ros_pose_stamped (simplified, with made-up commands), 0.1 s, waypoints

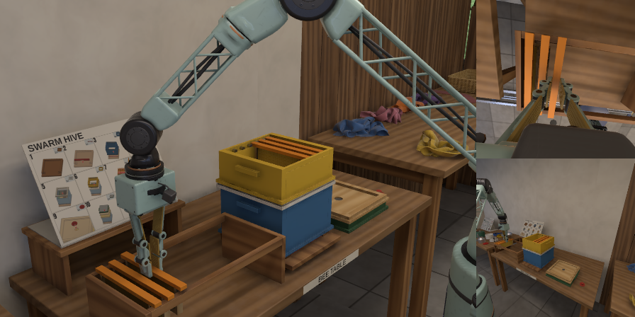R 675 549 179, 0 0 -100, 0 -100 0, 19. Base. Camera -290 1264 874, 64 -69 -34, -73 -68 -1
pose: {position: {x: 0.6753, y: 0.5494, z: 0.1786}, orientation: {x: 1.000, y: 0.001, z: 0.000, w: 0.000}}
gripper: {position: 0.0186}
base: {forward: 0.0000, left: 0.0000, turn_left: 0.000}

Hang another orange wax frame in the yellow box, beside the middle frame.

pose: {position: {x: 0.6751, y: 0.5490, z: 0.2189}, orientation: {x: 1.000, y: 0.003, z: -0.003, w: 0.001}}
gripper: {position: 0.0000}
base: {forward: 0.0000, left: -0.0006, turn_left: 0.000}
